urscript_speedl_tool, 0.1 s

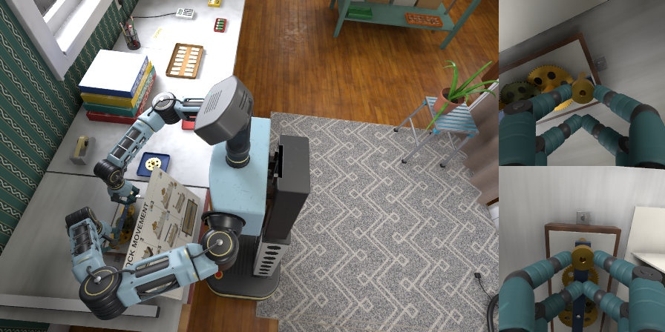R -422 1074 487, 0 100 0, 100 0 -1, 19, tips 19 -17 130, 19 18 131, -19 7 127, -19 -5 126. L -453 1073 311, 1 100 0, -46 1 -89, 18, tips 18 18 131, 19 -17 131, -19 -6 127, -19 6 127. Base. Camera 1166, 6 85 53, 100 -7 0

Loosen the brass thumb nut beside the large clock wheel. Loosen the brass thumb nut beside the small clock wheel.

speedl(in_tool([-0.003, 0.040, -0.002, 0.01, 0.00, -2.22]), a=5) # right
rq_move(245) # right
set_thumb([0.000, 0.000, 0.000]) # right
set_index([0.000, 0.000, 0.000]) # right
set_middle([0.000, 0.000, 0.000]) # right
set_ring([0.000, 0.000, 0.000]) # right
speedl(in_tool([0.007, 0.040, 0.000, 0.01, -0.01, -2.23]), a=5) # left
rq_move(247) # left
set_thumb([0.000, 0.000, 0.000]) # left
set_index([0.000, 0.000, 0.000]) # left
set_middle([0.000, 0.000, 0.000]) # left
set_ring([0.000, 0.000, 0.000]) # left
set_base([0.000, 0.000, 0.00])
